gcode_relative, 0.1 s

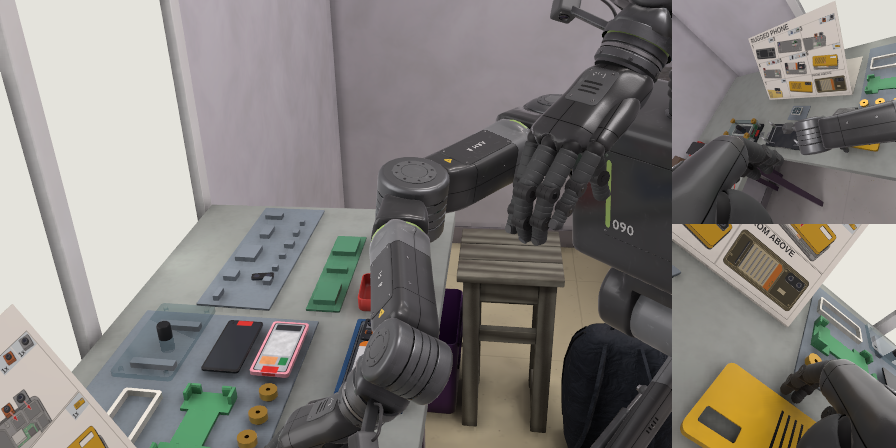R 641 -15 14, 0 -1 -100, 64 -77 1, 86, tips 16 -4 124, 23 98 125, 6 97 125, -10 40 66, -22 38 59. L 397 97 343, 0 0 -100, -100 0 0, 96, tips 15 12 123, 21 -106 124, 4 -106 125, -13 -107 122, -28 -104 102. Base. Camera 915 527 660, -46 -77 -45, -84 54 -7

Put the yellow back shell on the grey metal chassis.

T1 G91 G1 X0.0 Y0.0 Z0.0 A0.0 B0.0 C0.0 S80.3
T1 M100 (thumb) -0.8 5.8 -0.7
T1 M100 (index) -0.1 -6.1 0.0
T1 M100 (middle) 0.0 -5.0 0.0
